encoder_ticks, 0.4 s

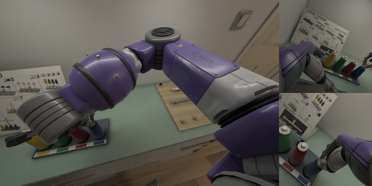R joints 121 12 -98 123 56 -100 117, 415 48 151, 0 0 -100, 99 -14 0, 7, tips 15 34 124, 24 57 126, 7 56 125, -10 43 56. L joints 136 120 -119 104 146 -56 -15, 337 395 176, 6 -86 -50, -100 -7 0, 96, tips 15 12 123, 21 -106 124, 4 -106 125, -13 -107 122. Torso joints 409. Base. Head -29 46. Camera 165 -39 490, 61 -34 -72, -48 -87 0
3427,2189,937,3444,2689,912,3384,7,15,34,124,24,57,126,7,56,125,-10,43,56,3598,3409,696,3236,3714,1415,1874,96,15,12,123,21,-106,124,4,-106,125,-13,-107,122,409,0,0,2048,1718,2569

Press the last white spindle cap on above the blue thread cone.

3414,2188,923,3440,2670,919,3386,0,17,46,120,22,49,123,6,51,123,-10,42,57,3598,3407,695,3234,3714,1416,1874,96,15,12,123,21,-106,124,4,-106,125,-13,-107,122,409,0,0,2048,1720,2569
